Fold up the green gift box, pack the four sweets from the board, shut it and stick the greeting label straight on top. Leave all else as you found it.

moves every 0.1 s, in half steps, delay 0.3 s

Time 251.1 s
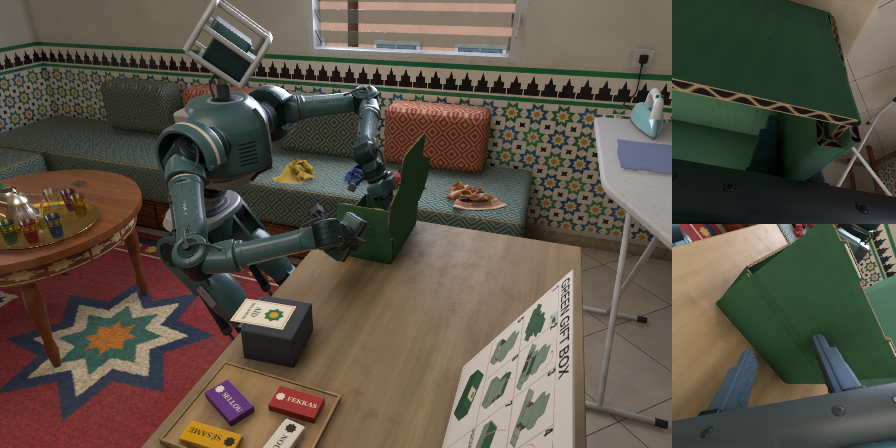C528 R513663538535552578552420530057e419649495 L544678594545587480540500592013e524611678

R509498521466486500500
R509500526466484500500
R510504524466482500500
R510504524464482502500
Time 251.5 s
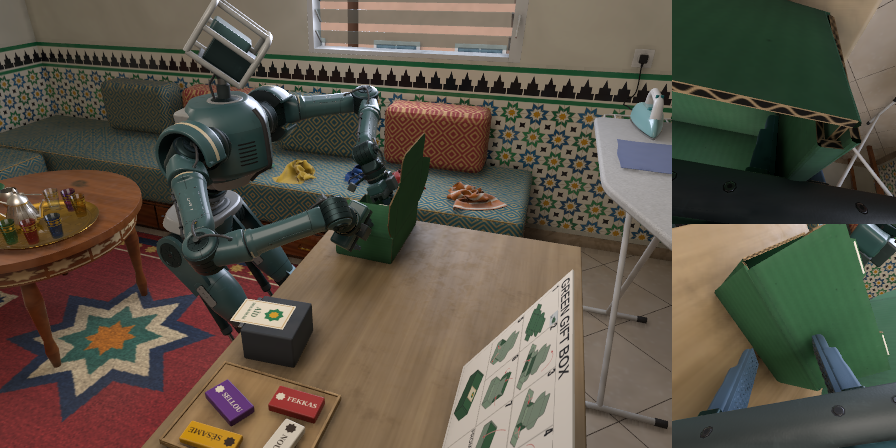C528 R515663540531567567549428550057e425645495 L544678594545587480540500592013e524611678

R511506525465482504500
R510508524467484505500
R508510520472488505500
R505508514479490505500
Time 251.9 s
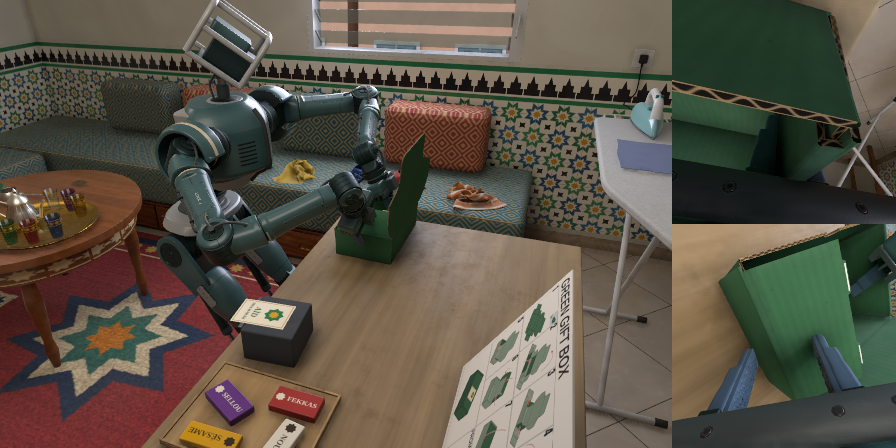C528 R516662545523583551542444571057e434640497 L544678594545587480540500592013e524611678

R505508511484494506500
R506510509484498506495
R507514507483500503500
R507516507482500497500
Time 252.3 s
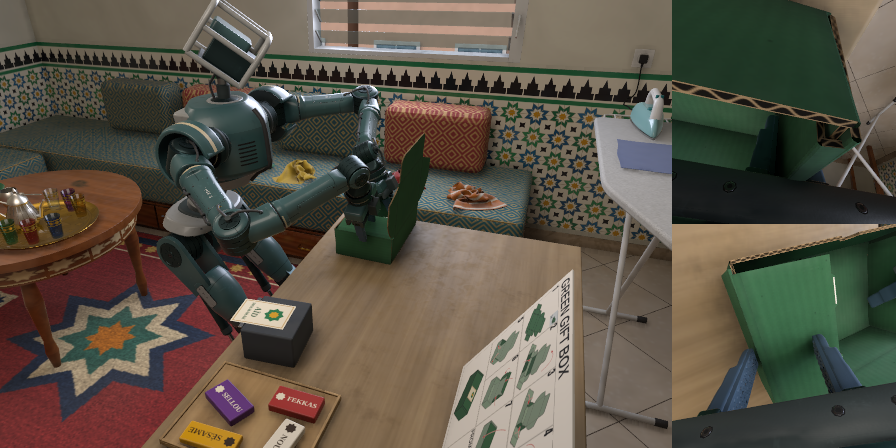C528 R518663548517591537537459583057e442636500 L544678594545587480540500592013e524611678

R508518506480500493500
R508522506480500493494
R509522504483500493500
R511522505484500491500
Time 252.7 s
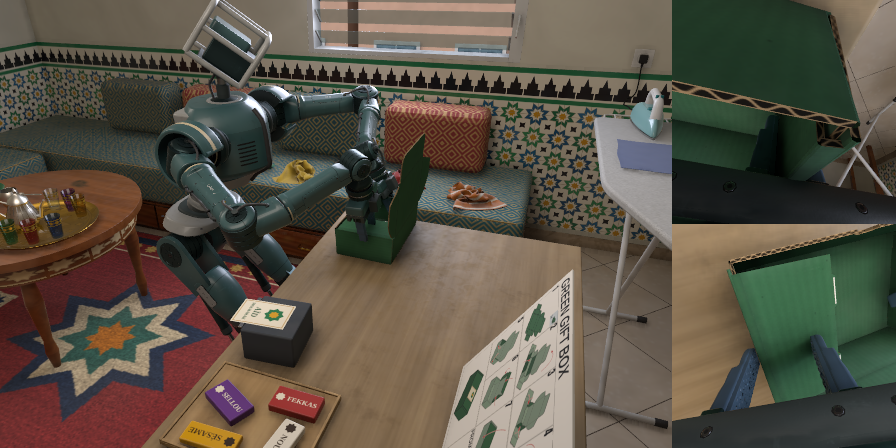C528 R518664548516596523538472588054e446634501 L544678594545587480540500592013e524611678

R512524504484502491500
R512524504484502491494
R512524501482502487500
R514528498481502482492
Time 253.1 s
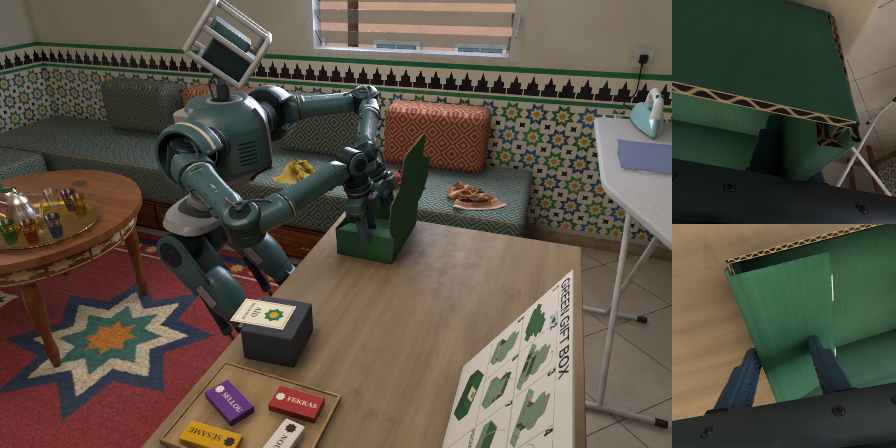C528 R519667547521597508538484591049e447632502 L544678594545587480540500592013e524611678

R514532495481504479500
R514536495482504477494
R513534492483504476500
R512534494486502478496 L500522500500500497500
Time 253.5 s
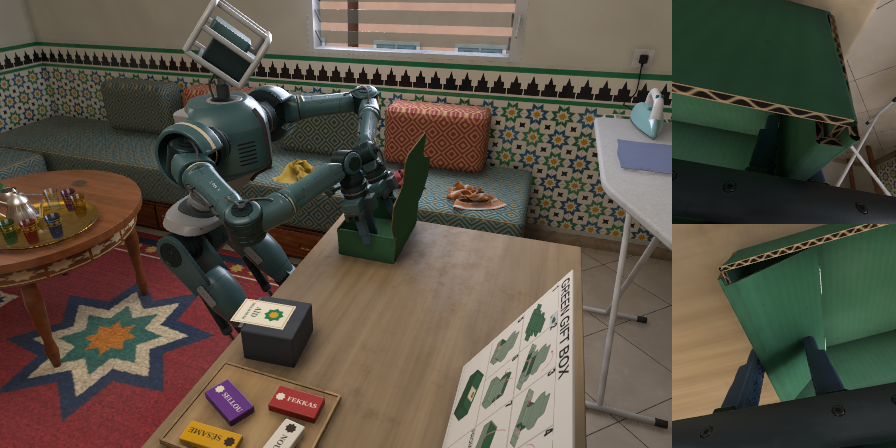C528 R520669546531595492539495592039e448632503 L544678594545587480540500592014e524611678

R507534493493502485500
R502532497
R500524497500500500500
R500516497499500502491
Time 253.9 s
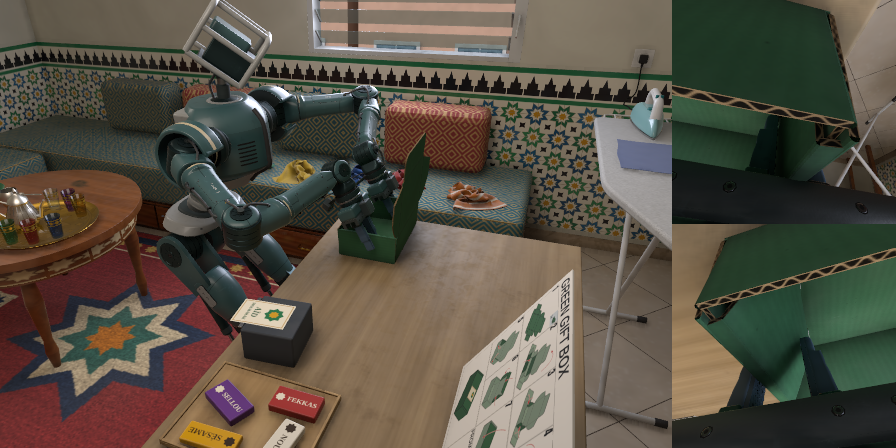C528 R522674544545587480540500592033e446634502 L544678594545587480539500592014e524611678

R499510492
R497508490500500500491
R495506486
R495504486498502503491
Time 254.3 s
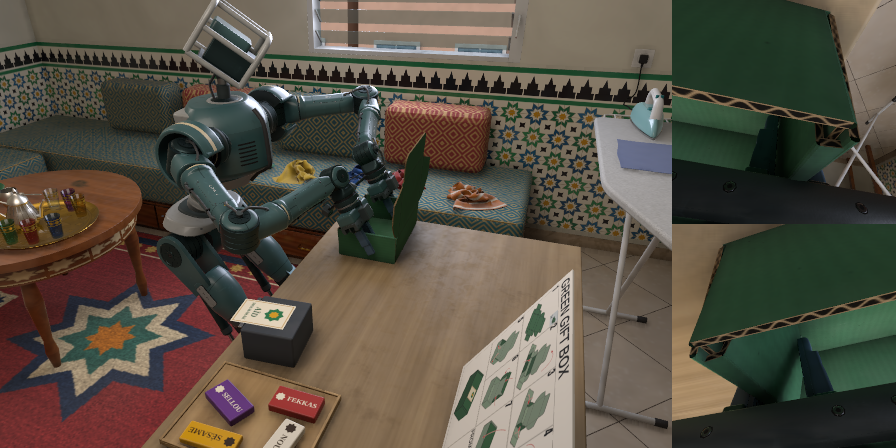C528 R522676544546586480540500592028e444636501 L544678594545587480539500592014e524611678

R497504488
R498502489496502505491
hold
R499502492498502503493
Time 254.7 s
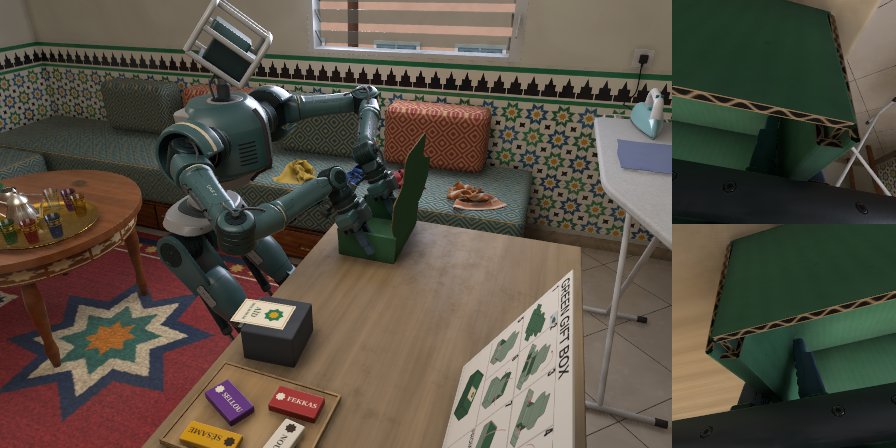C528 R521676543547586481539498592019e442636500 L544678594545587480540500592014e524611678

hold
R501504496498502503494
R501504496
R502504497499502502500
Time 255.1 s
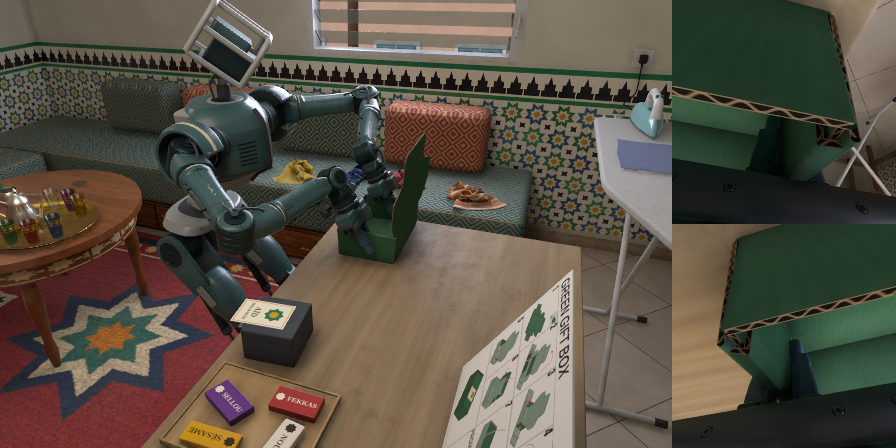C528 R521676542547586481539499592012e442636500 L544678594545587480540500592014e524611678

hold
R501504498499502502496
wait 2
R501514498502504501506
R501524498
R501534498499502502500
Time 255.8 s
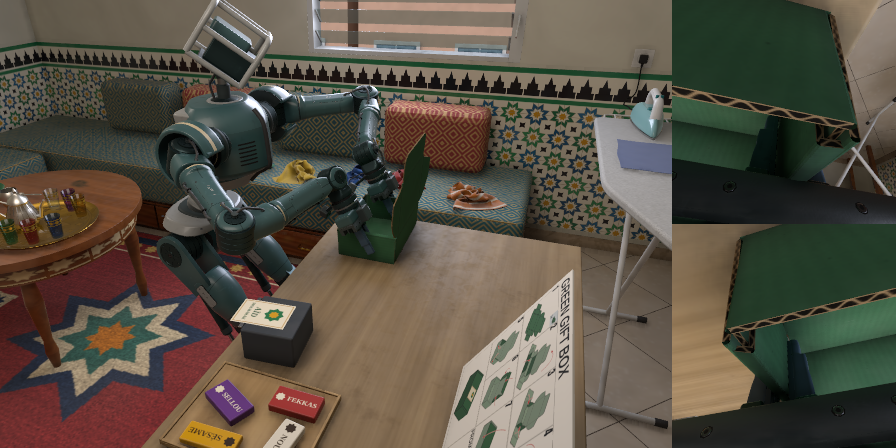C528 R521676542547586480539500592009e442635500 L544678594545587480540500592014e524611678

R501544498499502502506
R501550498
R501548498
hold
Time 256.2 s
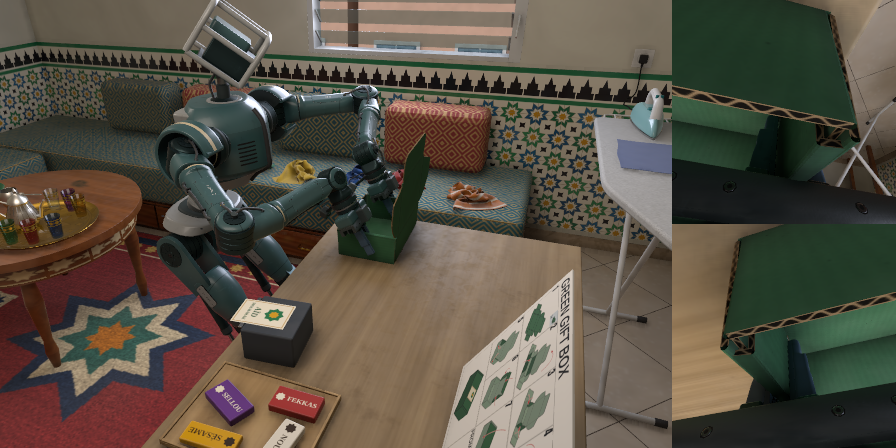C528 R521676542547586480540500592010e442636500 L544678594545587480540500592014e524611677

R502544497
hold
hold
R501532498 L500516500
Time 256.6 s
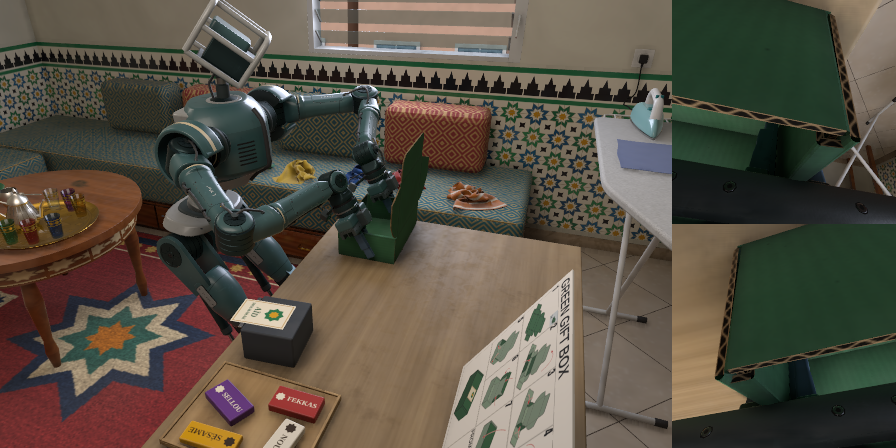C528 R521679542546587480540500592010e442637500 L544678594545587480540500592014e524611677

R501522498 L500510500501500498500
R503512500500500500500 L501506498
R503504500 L503502500498500499497
R503502500 L503500500498500499497
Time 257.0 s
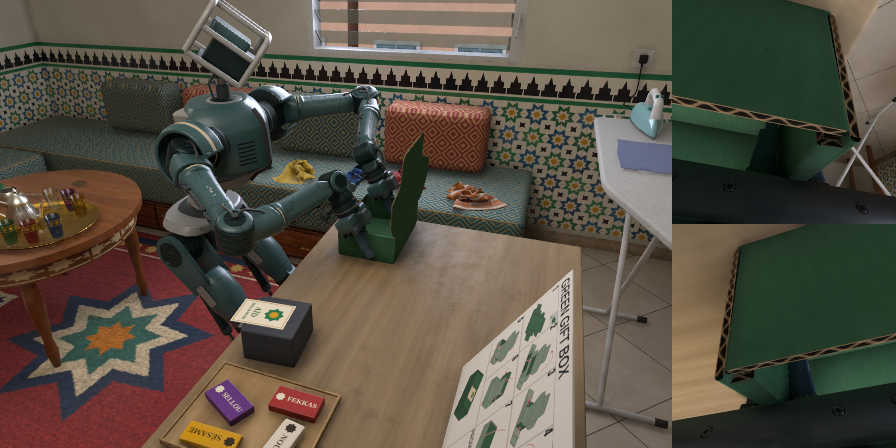C528 R521679542546587480540500592010e442637500 L544678594545587480540500592014e524611677

L501502498500500497497
hold
R502500501 L498500499
R502486504 L498488499498502499497
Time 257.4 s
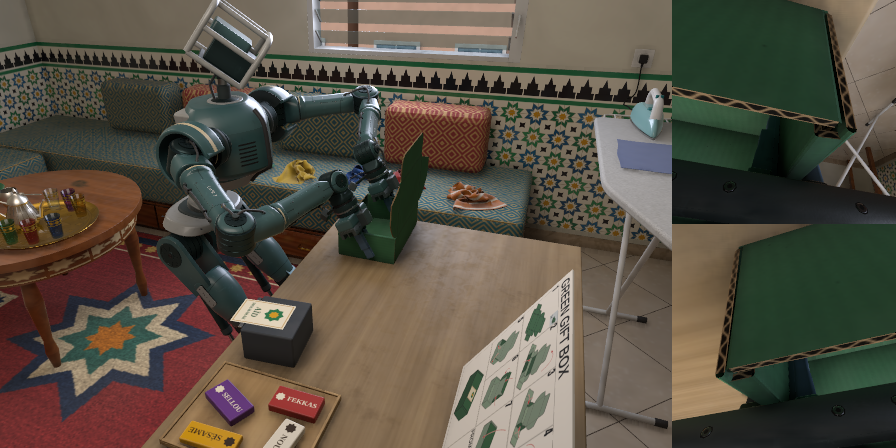C528 R521679542545587481540500592010e442637500 L544677594544588481539501592011e524611678

R501472506 L500472500
R501470513500504497500 L501472506500504500500
R499482519 L502482511500506500500
R499492514500504500500 L500494510
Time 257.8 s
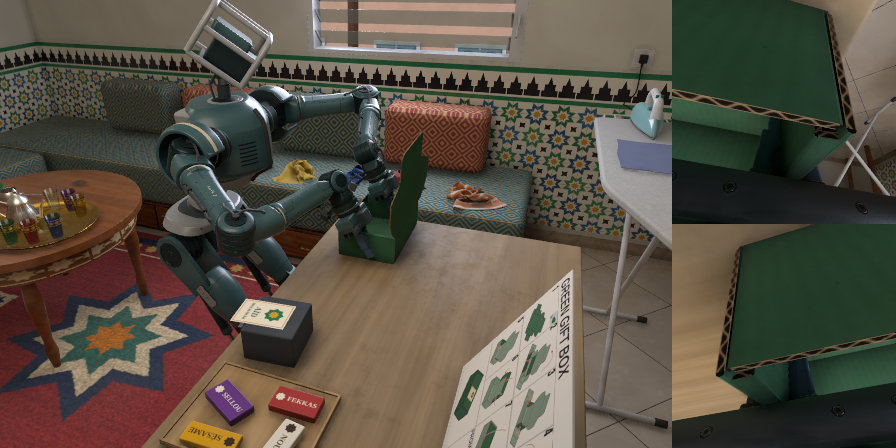C528 R521679541545587481540500592010e442636500 L545677594545587481539500592010e524610678

R501496508
hold
hold
L497500498 B500499500
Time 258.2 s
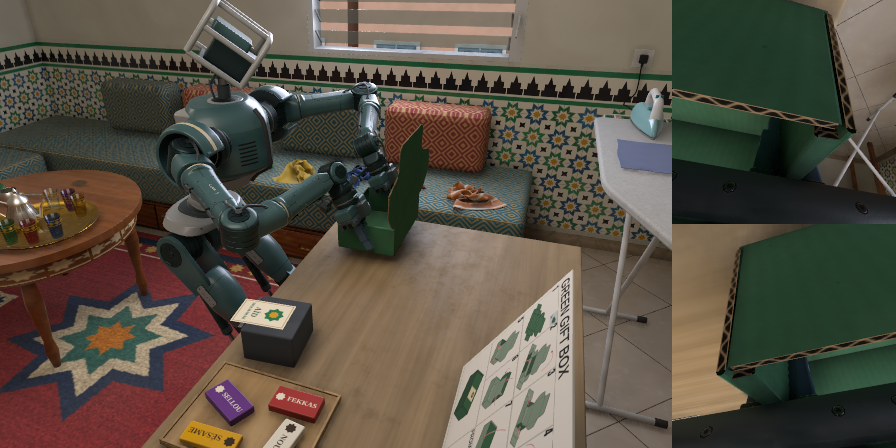C528 R520674544545587479542500591010e444634501 L545672596545587480541500591009e523609681

B501495500
B502489501
B504482501
B505477501
B505473501
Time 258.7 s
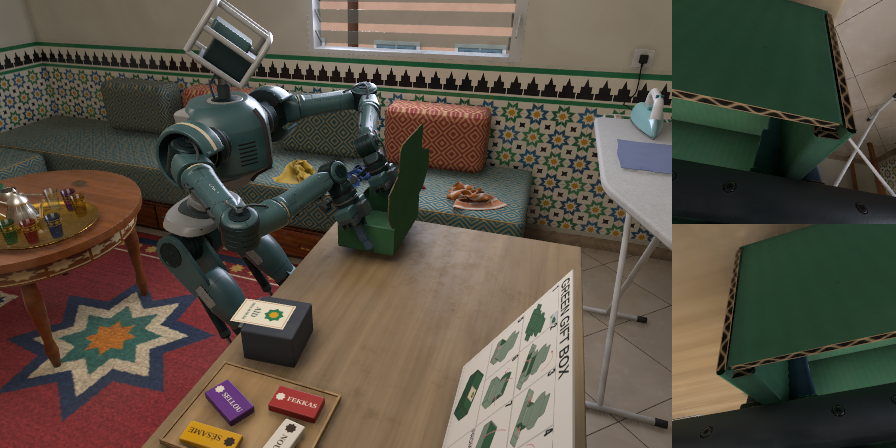C528 R520673544545587479542500591009e444634500 L545672596545587480541500591009e523608681

B506469502
B506466502
B507464502
B507463502
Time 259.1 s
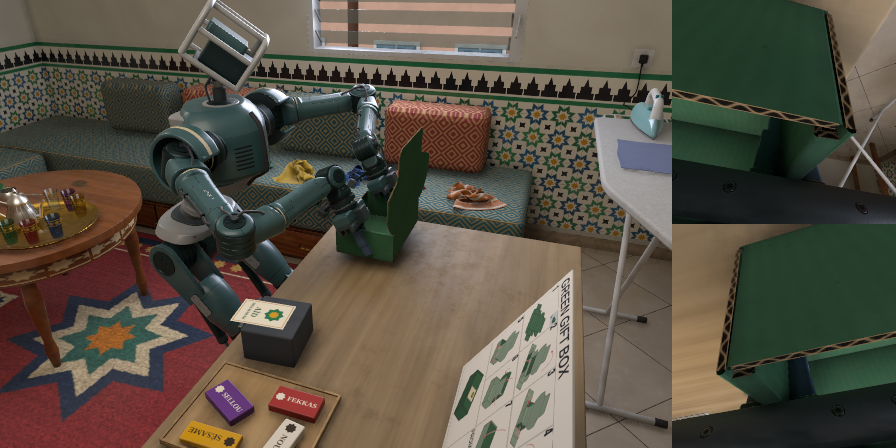C528 R519674536545587479542500591009e443634491 L544672589545587480541500591009e521608672

B507463502
B507464502
L497500498 B507466502
B506470502
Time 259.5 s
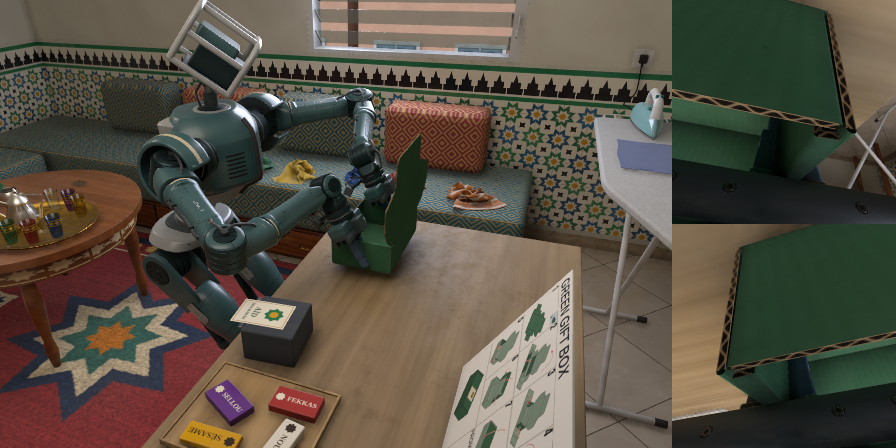C528 R516674521545587480541500591009e440634477 L540672573545587480540500592009e517608658

B505474501
R500498503 B504478501
B503484501
B502490501
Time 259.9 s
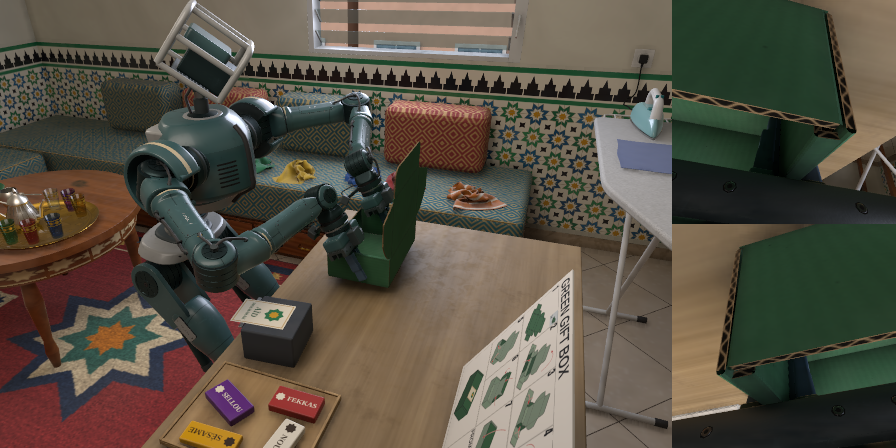C528 R513674507545587480540500591009e438634463 L538672560545587481540500592009e514608644

B501496500
hold
hold
R503508502501500498490 L497512498499502502495
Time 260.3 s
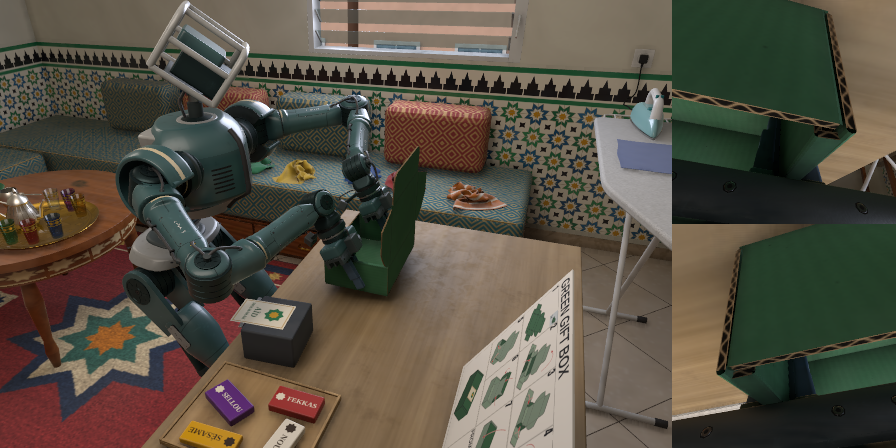C528 R512674500545587480540500592009e437634455 L536672553545587481540500592009e513608637

R503520502 L497522498
R503524502 L495528496
R503522502500500497515 L495524496499502502515
R503512502 L496516495
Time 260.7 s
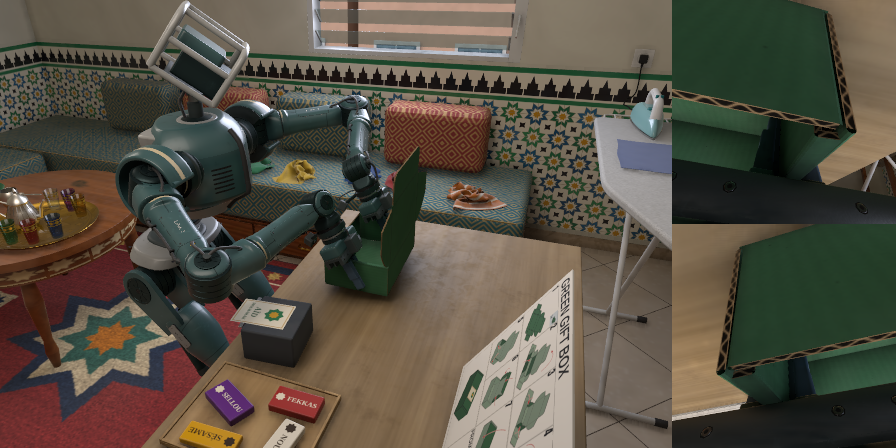C528 R512674500545587480540500592009e437635455 L536673553545587480540500592009e513609637

R503504502
hold
R499498502 L497500500502500501500
R492474504500500503500 L489476505503500502500
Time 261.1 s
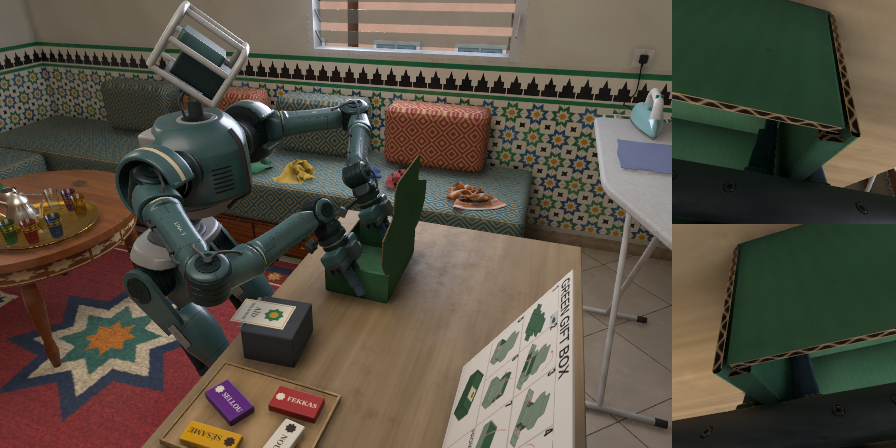C528 R512678500546586480540500592019e436636456 L536677552545587480540501592020e513611636

R484444508503500507500 L480446510502498504500
R477418511504498508500 L472420515503496507500e492456514
R470412511504496508540 L468414517504498508540e491452513
R467428501503498510540 L475426521499500509540e487464528
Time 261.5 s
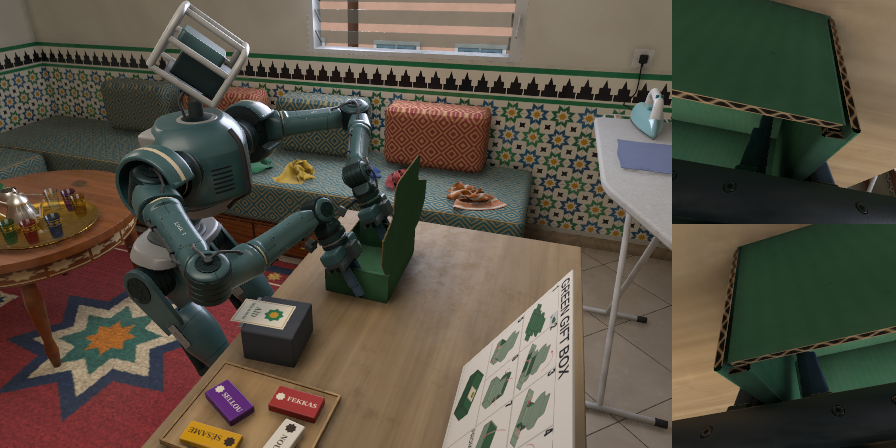C528 R512677500545587481540500592024e436636455 L535676552543588480541501591024e513611636

R463452490503502510540 L485448528493502510540
R453474473505506511539 L498468538485508511540
R436484456506510512500 L502476548478512514535
R414492438508514516500 L507480569469516519500
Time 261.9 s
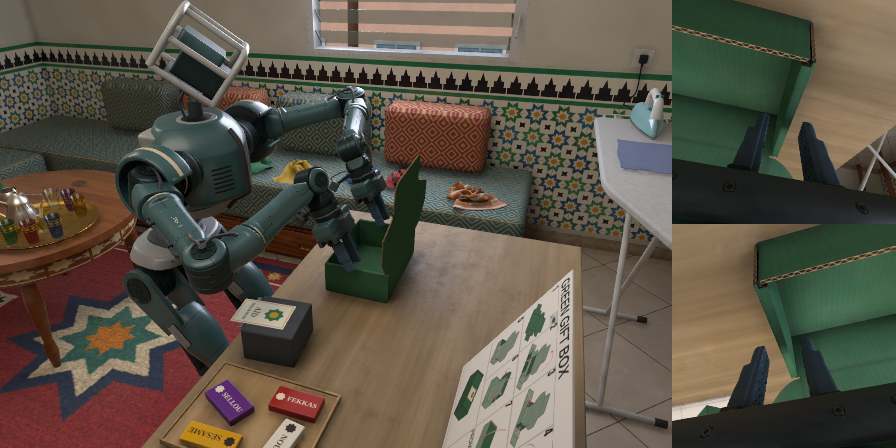C528 R506660502541590484539499592037e437628454 L529659556539590481539502592036e511602641

R396494425510516520500 L509478583461520524500
R394494414510518520500 L512478590458520521500
R405494407508518516500 L510476581460518518500
R418498394505518511500 L509482563469514515500
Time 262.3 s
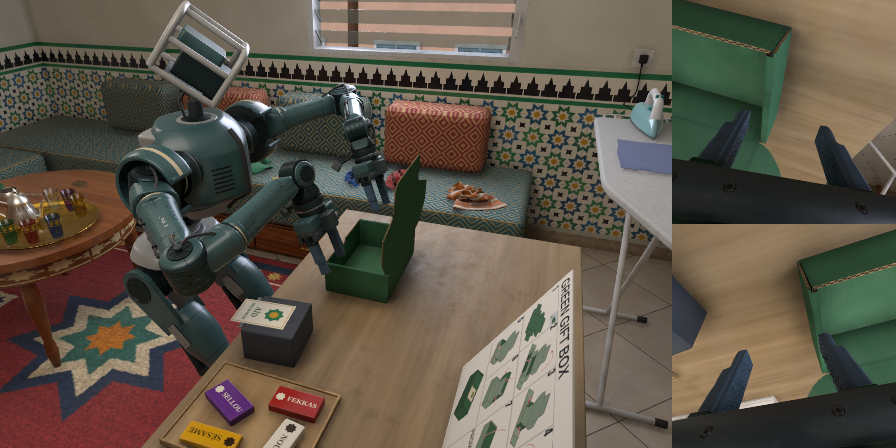C528 R495656495533593485543499590069e427625448 L529654564530590468544516588068e504605660

R431498384503518507500 L507488542480510510500
R443498378500518503500 L503494520491506506500
R446498373500518503500
R447498371499516502500
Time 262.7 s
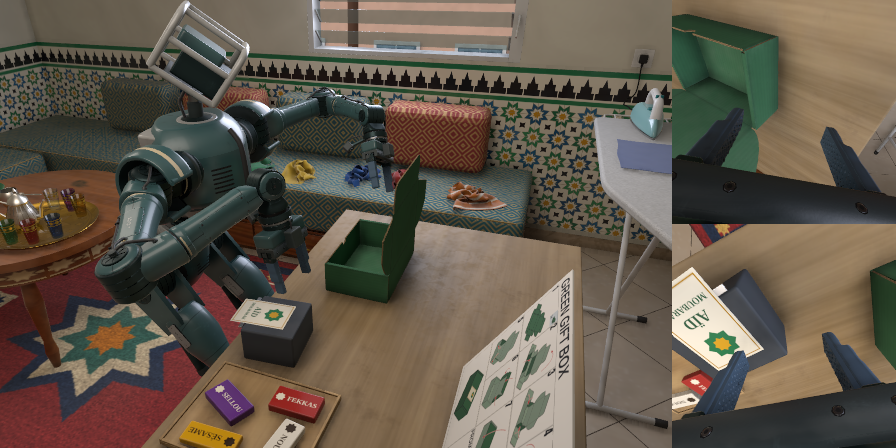C528 R472654474520597488556499583076e402623440 L531648583510578438551549571080e488613681

R447498371500516500500
R448498374498518499500
R450498381498518499500
R460498405499514502500
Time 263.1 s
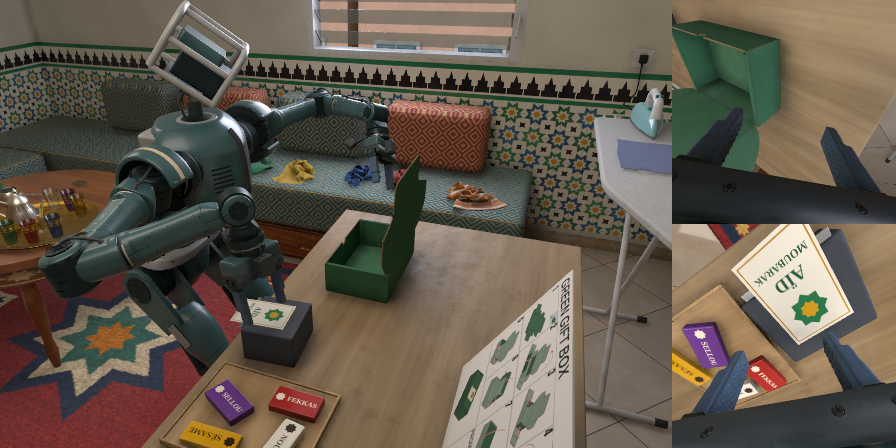C528 R461654448516598487566500575076e381619440 L532647586506576435551553567080e486614683

R472500433499508502500
R487500466
R497500488498502499500
hold
